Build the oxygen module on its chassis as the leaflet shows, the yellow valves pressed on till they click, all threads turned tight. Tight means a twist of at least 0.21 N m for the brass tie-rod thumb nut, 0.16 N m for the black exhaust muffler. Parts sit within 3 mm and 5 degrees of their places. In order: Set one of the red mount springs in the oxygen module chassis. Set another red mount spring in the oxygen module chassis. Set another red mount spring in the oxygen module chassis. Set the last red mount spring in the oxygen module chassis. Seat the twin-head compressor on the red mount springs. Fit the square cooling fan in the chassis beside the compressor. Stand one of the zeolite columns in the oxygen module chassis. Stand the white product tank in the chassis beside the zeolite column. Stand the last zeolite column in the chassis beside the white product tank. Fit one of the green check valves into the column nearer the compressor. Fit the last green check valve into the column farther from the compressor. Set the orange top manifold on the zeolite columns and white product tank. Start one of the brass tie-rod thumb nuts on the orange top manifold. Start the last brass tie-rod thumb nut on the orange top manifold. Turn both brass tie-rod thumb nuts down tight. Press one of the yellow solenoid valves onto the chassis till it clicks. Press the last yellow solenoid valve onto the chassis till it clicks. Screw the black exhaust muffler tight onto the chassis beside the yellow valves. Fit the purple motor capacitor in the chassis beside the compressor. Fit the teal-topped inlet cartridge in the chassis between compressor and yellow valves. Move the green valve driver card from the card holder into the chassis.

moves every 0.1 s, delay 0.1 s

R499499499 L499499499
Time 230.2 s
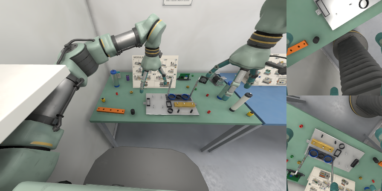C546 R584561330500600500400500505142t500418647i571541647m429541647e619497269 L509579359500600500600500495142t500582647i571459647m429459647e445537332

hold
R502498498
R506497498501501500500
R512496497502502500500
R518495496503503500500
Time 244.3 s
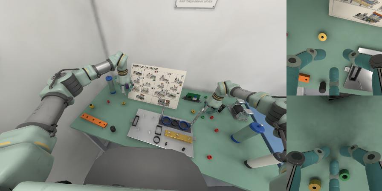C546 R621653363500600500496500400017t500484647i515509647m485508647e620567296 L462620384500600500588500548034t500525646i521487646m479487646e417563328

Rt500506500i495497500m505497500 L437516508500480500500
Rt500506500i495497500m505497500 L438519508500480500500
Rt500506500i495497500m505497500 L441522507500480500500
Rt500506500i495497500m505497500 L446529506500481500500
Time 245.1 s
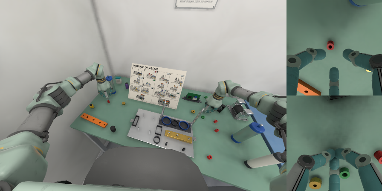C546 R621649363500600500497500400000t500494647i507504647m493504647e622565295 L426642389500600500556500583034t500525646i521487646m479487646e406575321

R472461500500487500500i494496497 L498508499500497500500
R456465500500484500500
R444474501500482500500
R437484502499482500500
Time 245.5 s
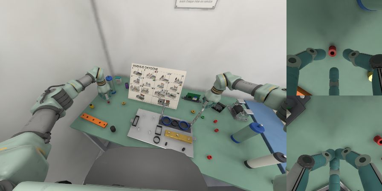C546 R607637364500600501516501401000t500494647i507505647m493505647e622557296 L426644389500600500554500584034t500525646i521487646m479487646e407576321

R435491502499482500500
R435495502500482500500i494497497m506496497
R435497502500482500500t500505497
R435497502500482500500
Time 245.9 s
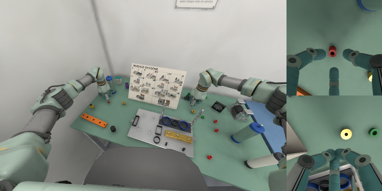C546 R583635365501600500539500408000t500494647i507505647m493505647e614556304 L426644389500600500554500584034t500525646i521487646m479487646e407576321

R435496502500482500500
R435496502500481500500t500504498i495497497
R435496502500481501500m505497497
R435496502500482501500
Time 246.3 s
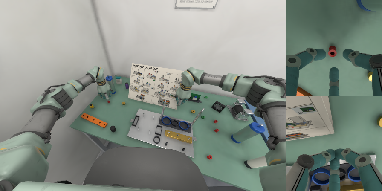C546 R558634366501600500560500420000t500494647i507505647m493505647e602555313 L426644389500600500554500584034t500525646i521487646m479487646e407576321

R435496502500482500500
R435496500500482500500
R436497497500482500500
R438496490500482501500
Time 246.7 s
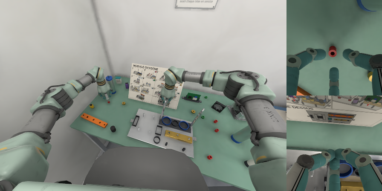C546 R534633367501600500577499437000t500494647i507505647m493505647e585555321 L426644389500600500554500584034t500525646i521487646m479487646e407576321

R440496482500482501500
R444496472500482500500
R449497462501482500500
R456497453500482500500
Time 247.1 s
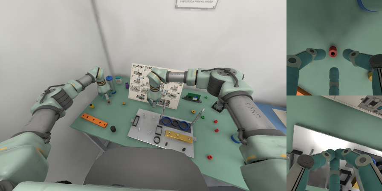C546 R512632358501600500590499456000t500494647i507505647m493505647e572554325 L426644389500600500554500584034t500525646i521487646m479487646e408576321

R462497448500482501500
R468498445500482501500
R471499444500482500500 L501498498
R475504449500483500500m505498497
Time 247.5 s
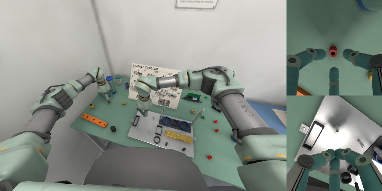C546 R499632338500600501598500479000t500494647i507505647m493505647e565553326 L426644389500600500554500584034t500525646i521487646m479487646e408576321

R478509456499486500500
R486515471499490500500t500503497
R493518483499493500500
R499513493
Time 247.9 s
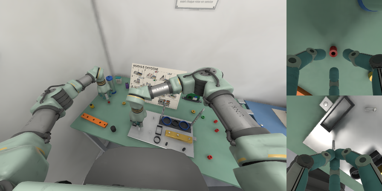C546 R492637326501600500600499494000t500493646i507505647m493505647e559557327 L426644389500600500554500584034t500525646i521487646m479487646e408576321

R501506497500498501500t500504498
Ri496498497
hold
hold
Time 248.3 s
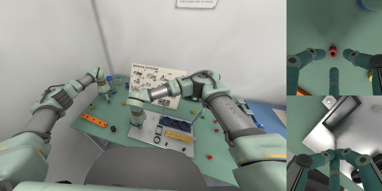C546 R492639326500600500600500496000t500494646i507505646m494505647e559558327 L426644389500600500554500584034t500525646i521487646m479487646e408576321

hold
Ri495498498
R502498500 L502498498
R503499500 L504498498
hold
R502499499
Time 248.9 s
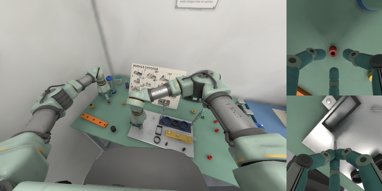C546 R492638326500600500600500496000t500494646i507505647m494505647e559558327 L427644389500600500554500584034t500525646i521487646m479487646e408576321

hold
hold
R501485499500504500500t500502499i496498498m503498498
R501471499500508500500t500494500i503502499m497502499
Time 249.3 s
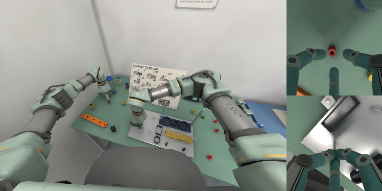C546 R493637326500600500600500494000t500493646i507505647m493505647e560557327 L427644389500600500554500584034t500525646i521487646m479487646e408576321

R502455501500512500500t500484500i512507500m488507500
R505447505500515500500t500481500i515509500m485510500
R510445515500517500500m487507501
R516451526500517500500t500494500
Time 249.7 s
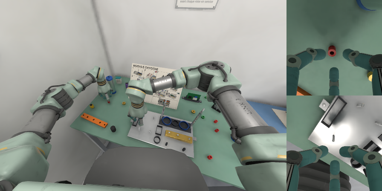C546 R494619329500600500597500477032t500475646i520512646m480513647e563546326 L427644389500600500554500584034t500525646i521487646m479487646e408576321

R522465538500517500500t500499500m497501500 L501498499
R527480547500517500500i501500500 L501498499
R530496551500518500500
R533505552500517500500m500499500
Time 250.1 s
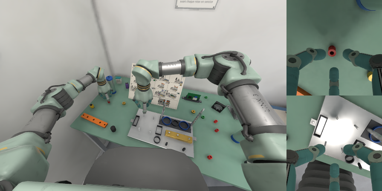C546 R503610345500600500589500455036t500474646i522513646m478514647e570540325 L427644389500600500554500584034t500525646i521487646m479487646e408576321

R537511547500517500500t500501500i499499500m501499500
R542513542501517500500
R548514534501517499500
R553515527501517499500
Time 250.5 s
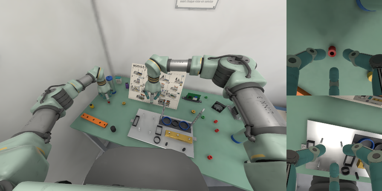C546 R518615362500600500577500437034t500475646i521513646m478513647e576544324 L427644389500600500554500584034t500525646i521487646m479487646e408576321

R557515517501518500500
R559515509501518500500
R560515502501517500500
R560514498500517500500e538515484
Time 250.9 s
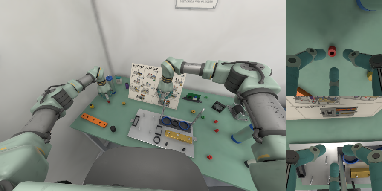C546 R539622367500600500561500420034t500475646i521513646m478513647e590548319 L427644389500600500554500584034t500525646i521487646m479487646e407576321

R561515495500517500500
R560515495500517500500
R560514496500517500500
R560515495500517500500
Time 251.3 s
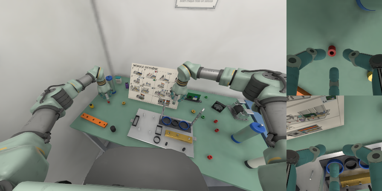C546 R562627366500600500542500409034t500475646i521513646m478513647e605552312 L426643389500600500554500584034t500525646i521487646m479487646e407576321

R560515495500517500500
R560514495500517499500
R560514495500517499500
R560514496501518500500
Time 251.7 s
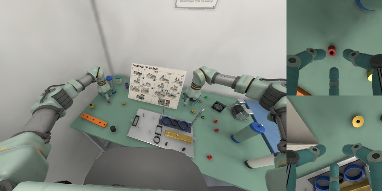C546 R584633365500600500520500402034t500475646i521513646m478513647e615556303 L426643389500600500554500584034t500525646i521487646m479487646e407576321

R560515495501518500500
R559515495500517500500
R558514495500516499500
R555513496500516499500
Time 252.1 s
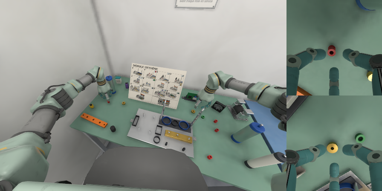C546 R607639363500600500498500400034t500475646i521513646m478513647e621560297 L426643389500600500554500584034t500525646i521487646m479487646e407576321

R546510496500514500500
R537508496500511500500
R521504497
R508501498501502499500
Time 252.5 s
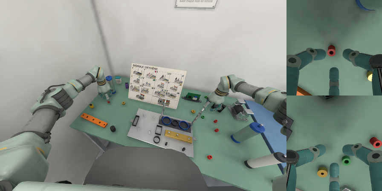C546 R622643362500600500483499402034t500475646i521513646m478513647e623562295 L426643389500600500554500584034t500525646i521487646m479487646e407576321

hold
hold
hold
R499498499500500500500
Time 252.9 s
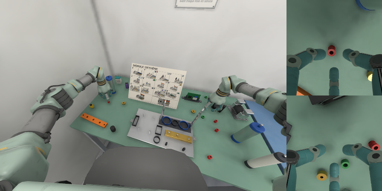C546 R622643363500600500483500402034t500475646i521513646m478513647e623562294 L426643389500600500554500584034t500525646i521487646m479487646e407576321

hold
R501498492
R505498481
R511498468
R514499458
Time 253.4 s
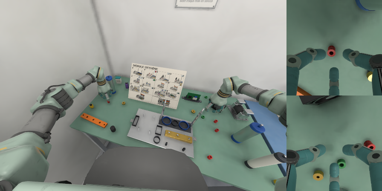C546 R624643357500600500483500402034t500475646i521513646m478513647e627562289 L426644389500600500554500584034t500525646i521487646m479487646e407576321

R515499455
R513499459
R508499471
R503499485
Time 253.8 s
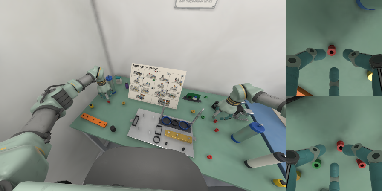C546 R629643343500600501482501402034t500475646i521513646m478513647e635560276 L426643390500600500554500584034t500525646i521487646m479487646e407576322

R500498495499500500500
R499498499
hold
hold
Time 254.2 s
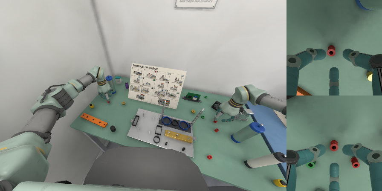C546 R629644341500600500482500402034t500475646i521513646m478513647e636560275 L426643389500600500554500584034t500525646i521487646m479487646e407576321

hold
hold
R498498499
R498498499
hold
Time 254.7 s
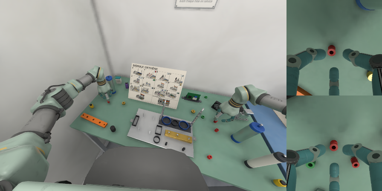C546 R629643342500600500482500402034t500475646i521513646m478513647e636560275 L426643390500600500554500584034t500525646i521487646m479487646e407576322

hold
hold
R499504498
R500510499
R500517499
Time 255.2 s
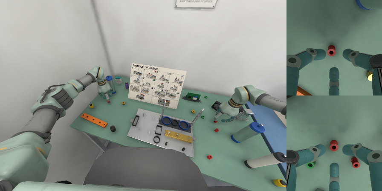C546 R629645342500600500483500402034t500475646i521513646m478513647e636561275 L426643390500600500554500584034t500525646i521487646m479487646e407576322

R500519499t500503500i497498500m503498500
R499516499t500504500i496498500m504497500
R498511499501500500500t500504500i496498500m504497500
Rt500504500i496497500m504497500
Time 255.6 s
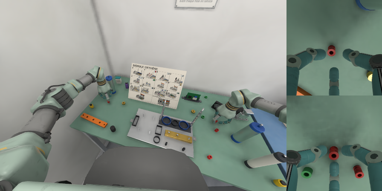C546 R629652342500600500483500402026t500478646i518511646m482510647e635564276 L426643389500600500554500584034t500525646i521487646m479487646e407576321

R499501498t500504500i496497500m504498500
Rt500504500i496497500m505498500
Rt500504500i496498500m505498500
Rt500504500i496498500m505497500
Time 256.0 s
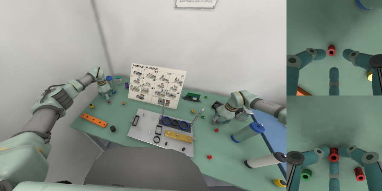C546 R629653342500600500483500402016t500483646i514508647m487508647e635564276 L426643390500600500554500584034t500525646i521487646m479487646e407576322

Rt500504500i496498500m505497500
Rt500504498i494497497m506496497
Rt500508495i488493492m511493492
Rt500512493i484490489m516490488
R499497499i485491491m515491490
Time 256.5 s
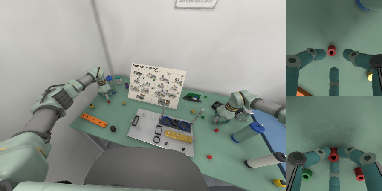C546 R629653341500600500482500402012t500484646i511507646m489507646e635564276 L426643390500600500554500584034t500525646i521487646m479487646e407576321

R498488500500499500500i486492492
R494477501500497500500
R481471506500493500500
R465471511500489500500
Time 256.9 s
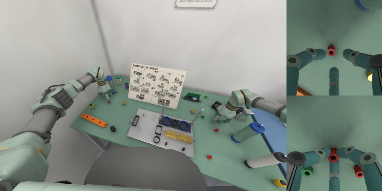C546 R628648342500600500485500401011t500485646i511506646m489507646e635562276 L426643389500600500554500584034t500525646i521487646m479487646e407576321

R452475517500487500500
R445480520500486500500
R441485522500485500500
R440487522500485500500e474494539
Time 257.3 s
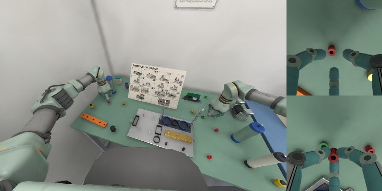C546 R611640349500600500502500400011t500485646i511506646m489507646e630559285 L426643390500600500554500584034t500525646i521487646m479487646e407576322

R441487522500485500500
R442486521500485500500
R442487521500485500500t500512494i487491492m513491492
R441487521500485500500
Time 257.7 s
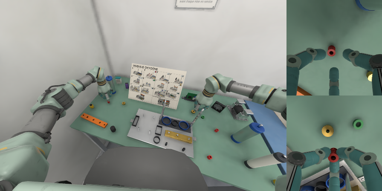C546 R589636357500600500522500402011t500485646i511506646m489507646e620557298 L426644389500600500554500584034t500525646i521487646m479487646e407576321

R441487522500485500500
R441487521500485500500
R442487521500485501500
R442486521501485501500
